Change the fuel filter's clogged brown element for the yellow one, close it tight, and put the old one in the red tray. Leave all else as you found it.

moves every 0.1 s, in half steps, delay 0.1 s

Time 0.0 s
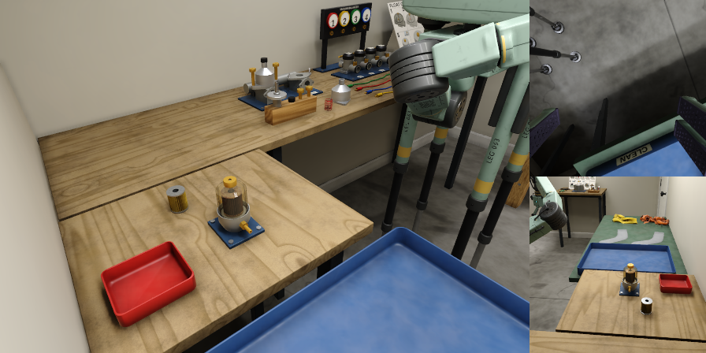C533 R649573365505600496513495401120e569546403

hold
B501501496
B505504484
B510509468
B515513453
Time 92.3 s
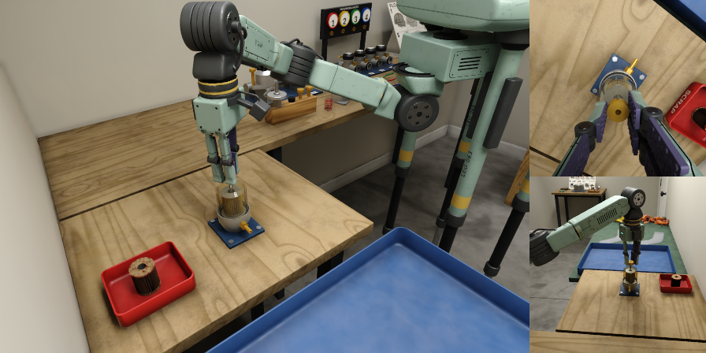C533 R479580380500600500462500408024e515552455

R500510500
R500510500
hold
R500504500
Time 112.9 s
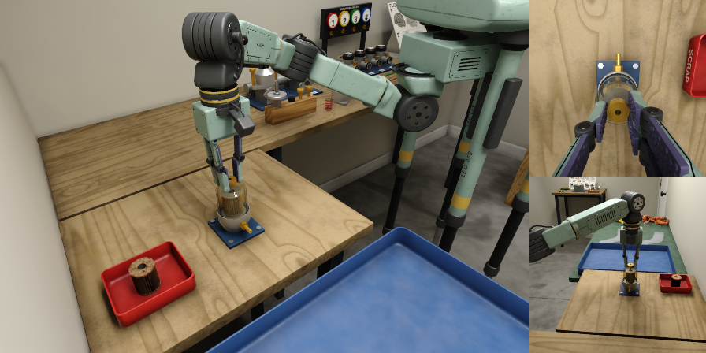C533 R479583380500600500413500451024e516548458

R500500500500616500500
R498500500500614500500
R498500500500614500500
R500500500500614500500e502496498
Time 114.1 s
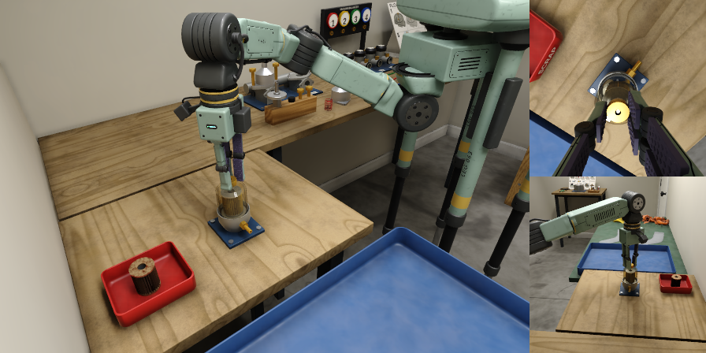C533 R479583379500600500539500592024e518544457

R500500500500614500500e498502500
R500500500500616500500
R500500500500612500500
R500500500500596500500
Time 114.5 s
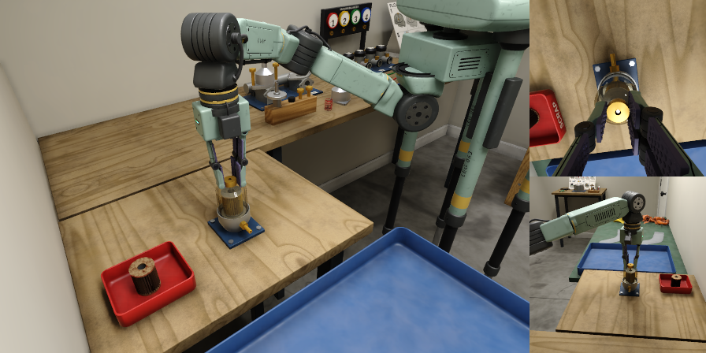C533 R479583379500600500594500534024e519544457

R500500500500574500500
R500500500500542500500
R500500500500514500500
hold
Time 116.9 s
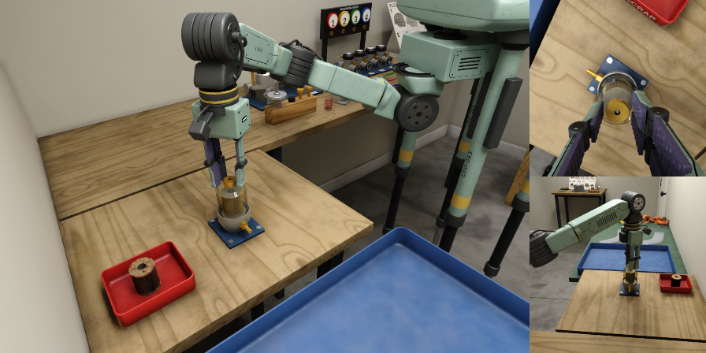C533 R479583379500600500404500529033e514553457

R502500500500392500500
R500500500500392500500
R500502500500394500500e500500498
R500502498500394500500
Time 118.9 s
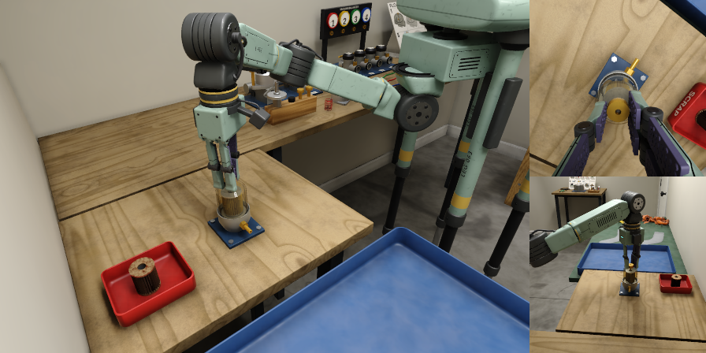C533 R479583380500600500452500412024e515552457

R500500498500606500500
R500500498500608500500e510478502
R500500498500606500500
R500500498500608500500
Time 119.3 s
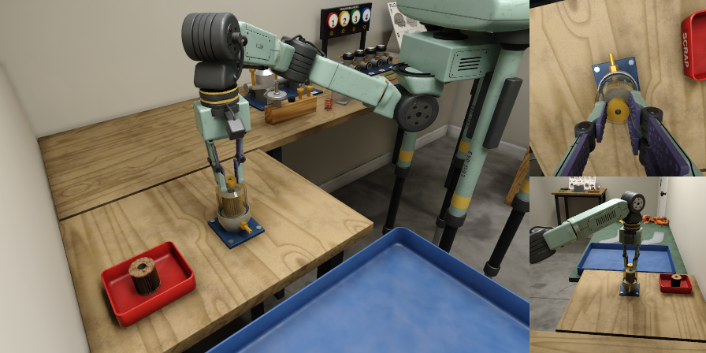C533 R479583380500600500405500470024e516549457

R498500498500600500500
R498500498500580500500
R498500498500554500500
R498500498500538500500
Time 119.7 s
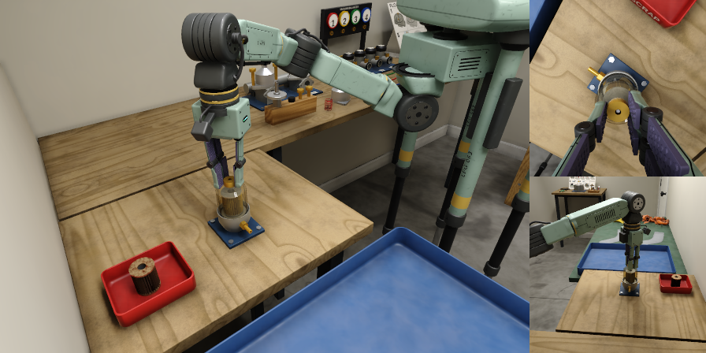C533 R479583380500600500408500538024e518546458

R498500498500534500500
R498500498500536500500
R498500498500540502500
R498500500500564502500
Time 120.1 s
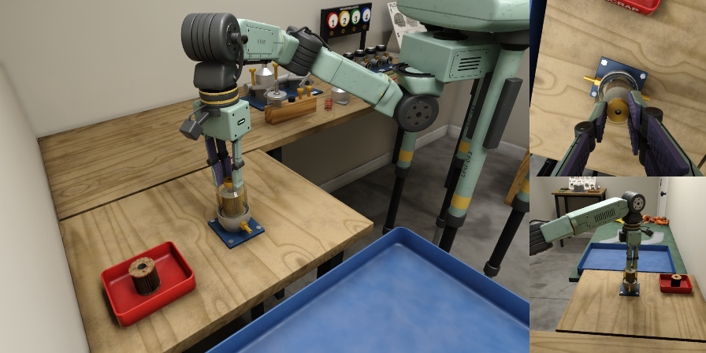C533 R479583380501600500421500562024e518545457

R498500500500590502500e498504500
R498500500500602502500
R498500500500604500500
R498500500500606500500e498502500
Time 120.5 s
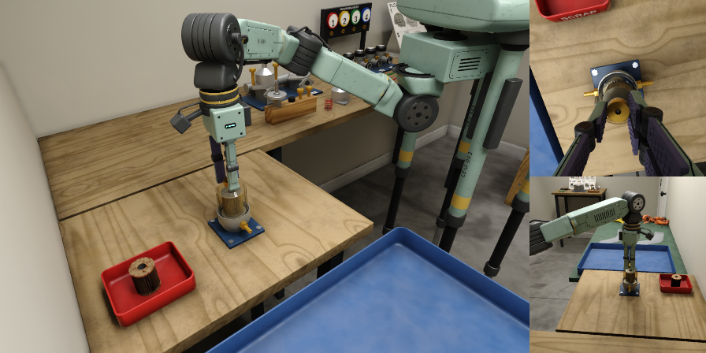C533 R479583379500600500468500595024e518544457

R498500500500604500500
R498500500500578500500
R498500500500550502500
R498500500500538502500
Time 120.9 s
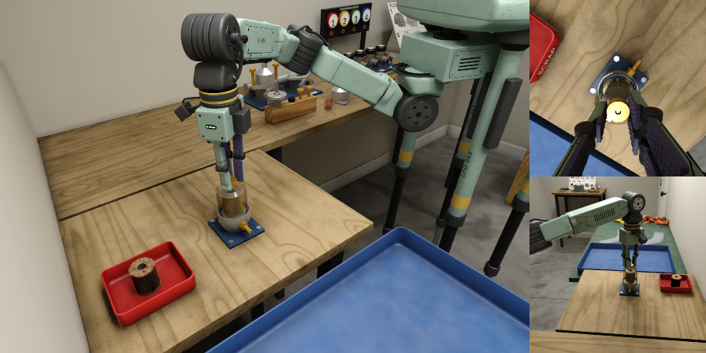C533 R479583379500600500536500593024e519544458

R498500500500536500500e496508498
R498500500500536500500e490516498
R498500500500540500500
R500500500500498500500
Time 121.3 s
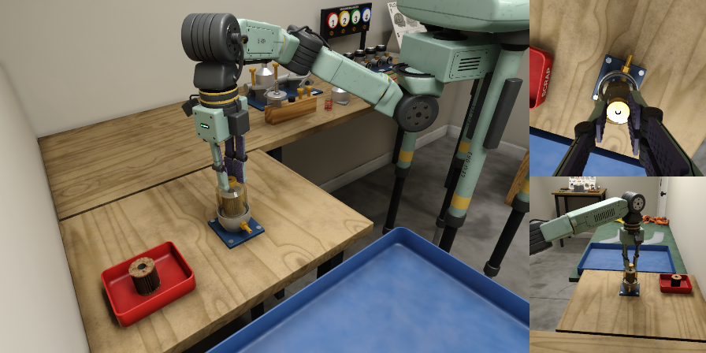C533 R479583379500600500560500580024e518545458

R500500500500480500500
hold
hold
hold
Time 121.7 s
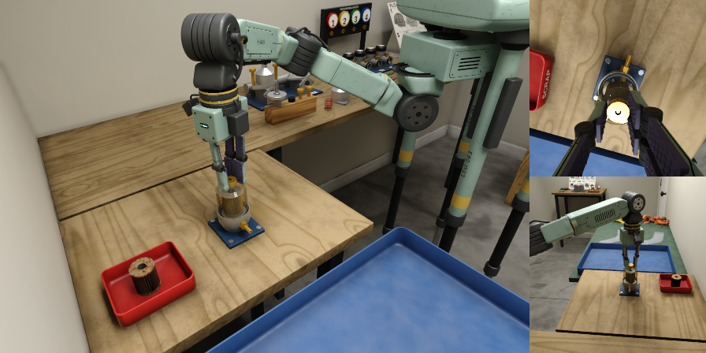C533 R479583379500600500559500581024e518545458

R500500500500512500500
R500500500500524500500
R500500500500532500500
R500500500500534500500
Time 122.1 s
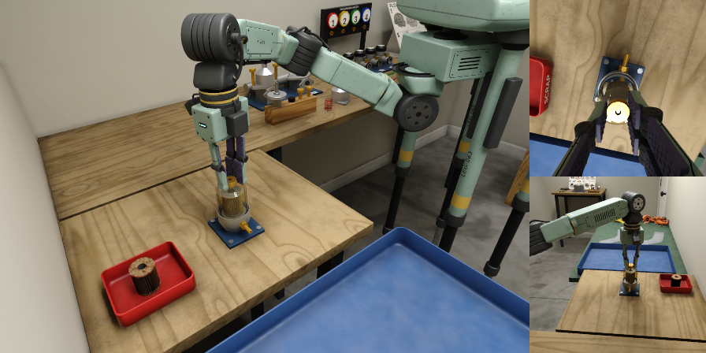C533 R479583379500600500567500574024e518545458

R500500500500536500500
R500500500500532500500
R500500498500520500500
hold
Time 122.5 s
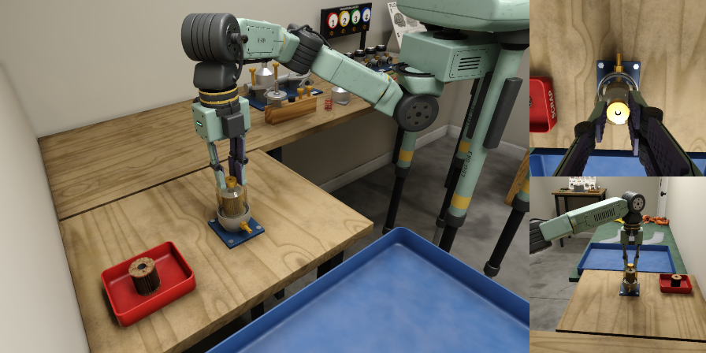C533 R479583379500600500582500558024e519544458

hold
R500500500500512500500
R500500500500522500500
R500500500500526500500
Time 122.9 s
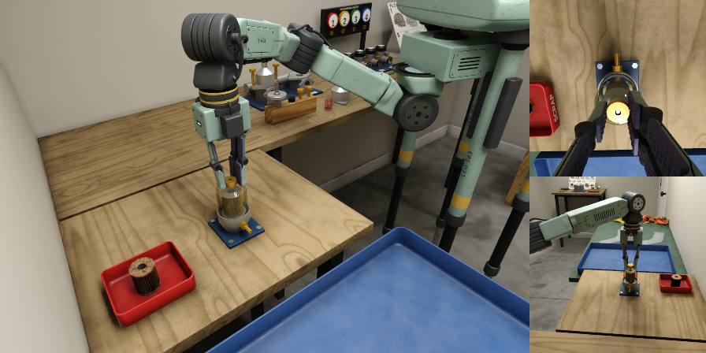C533 R479583379500600500585500553024e519543458

R502500498500524500500
R502500498500516500500
hold
hold
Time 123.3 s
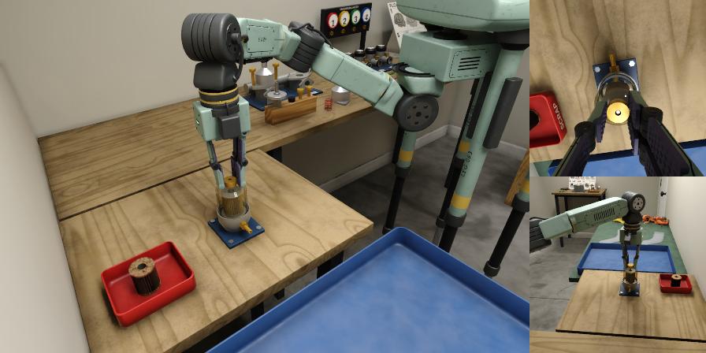C533 R479583379500600500591500542024e519543458

R500500498500502500514
hold
hold
hold
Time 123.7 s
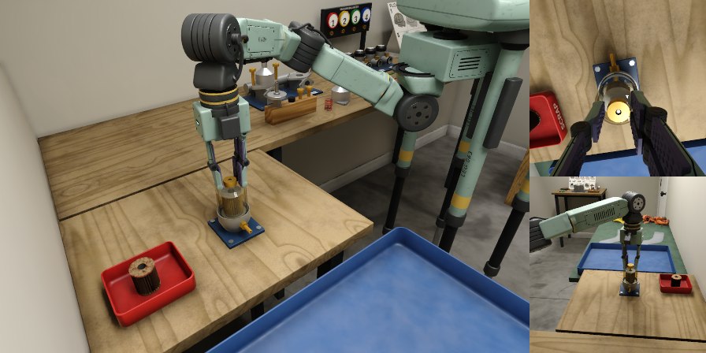C533 R479583379500600500591500541034e519543457

hold
R500500502
hold
hold
hold
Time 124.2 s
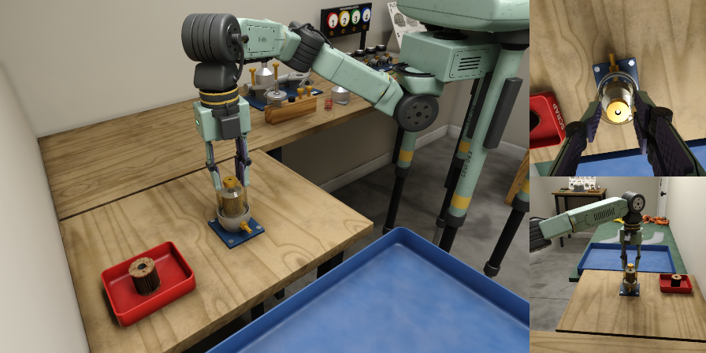C533 R479583379500600500591500541038e519543458

R500478500498500500522
R502460502496500502500e506492502
R512454507492500510500e505490530
R523466517487500519500e501494566
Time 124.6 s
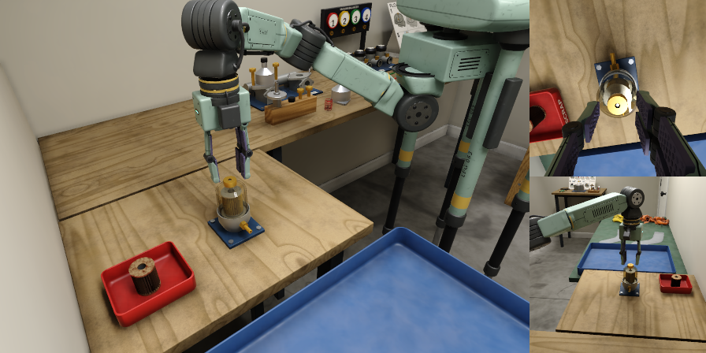C533 R479578380498600498591502541046e520541458

R539478530481500525500e497506600
R552490540479500527500e493526614
R554494542479500527500e493538604
R552492538479500527500e494546588
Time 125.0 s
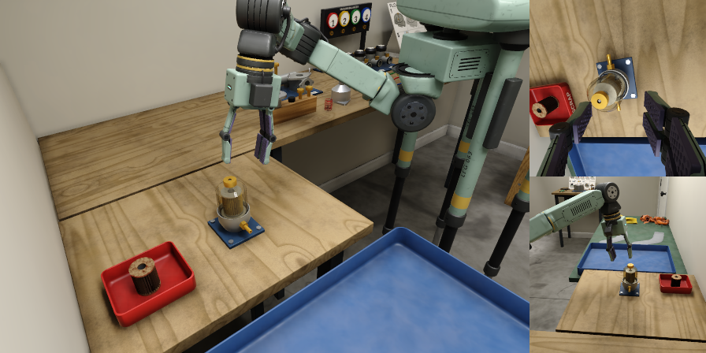C533 R488574386480597485589525539060e520543476

R544492532483500521500e499536566
R529494523489500513500e504516542
R514498509496500506500e505502520
R504500502
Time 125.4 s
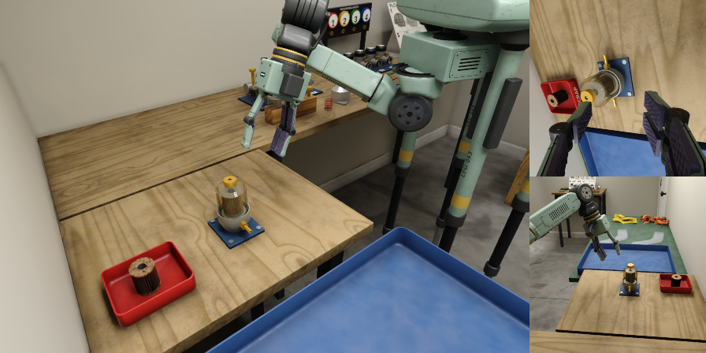C533 R496572392466591474584541535060e520549491

hold
hold
hold
hold
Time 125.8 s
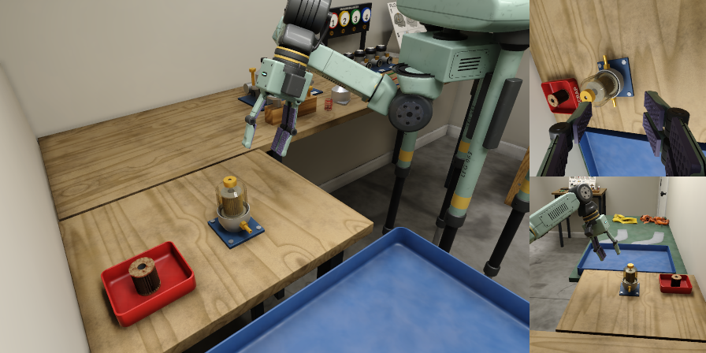C533 R496572392466591475584541536060e520549492

hold
hold
hold
hold
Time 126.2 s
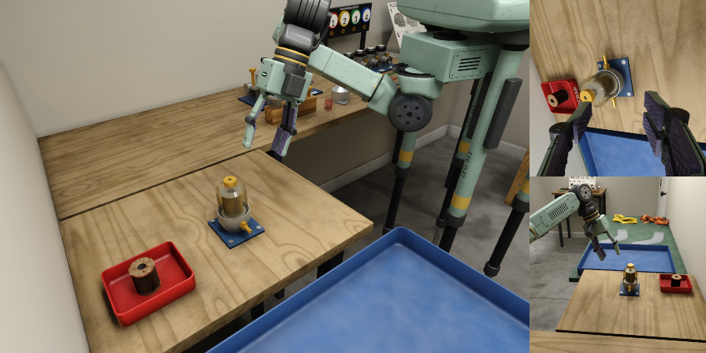C533 R496572392466591475584541536060e520549492

hold
hold
hold
hold
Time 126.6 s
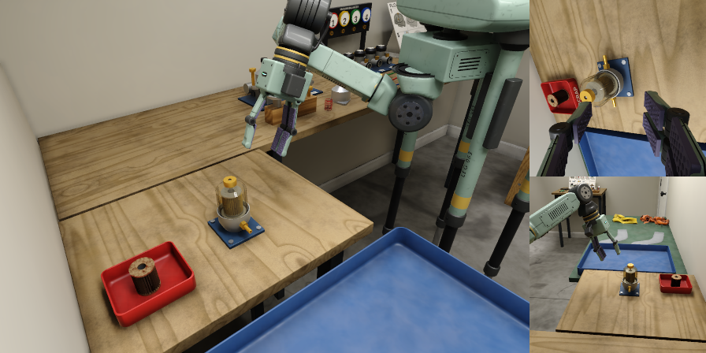C533 R496572392466591475584541536060e520549492

done
